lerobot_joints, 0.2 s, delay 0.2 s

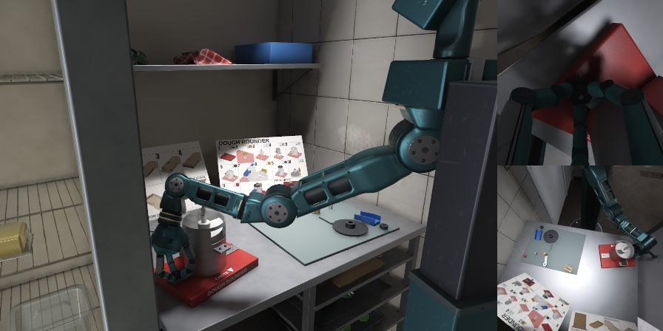R joints -62 55 50 31 -93 111, 317 523 55, 10 -9 -99, 71 -69 14, 22, tips 0 -19 150, 17 10 152, -16 9 151. Torso joints 617. Base. Camera -501 546 601, 92 -26 -29, -27 -96 -1
{"j1.pos": -62.0, "j2.pos": 54.5, "j3.pos": 50.0, "j4.pos": 30.6, "j5.pos": -93.5, "j6.pos": 111.3, "grip.pos": 15, "thumb_x.pos": 0.0, "thumb_y.pos": -19.2, "thumb_z.pos": 150.3, "index_x.pos": 17.3, "index_y.pos": 10.0, "index_z.pos": 151.8, "middle_x.pos": -16.0, "middle_y.pos": 9.2, "middle_z.pos": 151.3, "t1.pos": 617.4, "forward.pos": 0.0, "left.pos": 0.0, "turn_left.pos": 0.0}

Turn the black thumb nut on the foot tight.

{"j1.pos": -62.2, "j2.pos": 54.1, "j3.pos": 51.2, "j4.pos": 29.0, "j5.pos": -91.4, "j6.pos": 118.1, "grip.pos": 5, "thumb_x.pos": 0.0, "thumb_y.pos": 5.9, "thumb_z.pos": 135.3, "index_x.pos": -18.3, "index_y.pos": -10.8, "index_z.pos": 123.1, "middle_x.pos": 18.4, "middle_y.pos": -10.4, "middle_z.pos": 122.8, "t1.pos": 617.5, "forward.pos": 0.2, "left.pos": 0.0, "turn_left.pos": 0.0}
